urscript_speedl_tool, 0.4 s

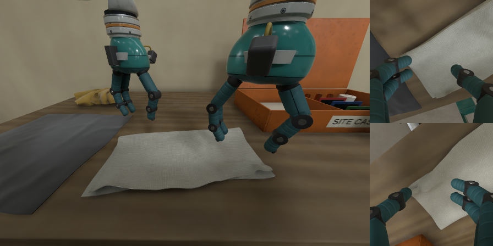R 99 117 174, 0 100 0, -87 0 50, 58, tips 0 -38 145, 12 37 147, -12 37 146. L -112 116 283, 0 100 -2, 88 -1 -48, 58, tips 0 38 146, 12 -37 146, -12 -37 147. Base. Head 0 28. Camera 215, 0 47 88, 100 0 0

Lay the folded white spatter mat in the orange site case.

speedl(in_tool([0.034, 0.068, 0.021, -0.01, -0.03, -0.48]), a=5) # right
rq_move(136) # right
set_thumb([0.000, 0.000, 0.000]) # right
set_index([0.000, 0.000, 0.000]) # right
set_middle([0.000, 0.000, 0.000]) # right
speedl(in_tool([0.060, 0.056, 0.023, -0.02, -0.03, -0.48]), a=5) # left
rq_move(137) # left
set_thumb([0.000, 0.000, 0.000]) # left
set_index([0.000, 0.000, 0.000]) # left
set_middle([0.000, 0.000, 0.000]) # left
set_base([0.000, 0.000, 0.000])
set_head([0.00, 0.00])
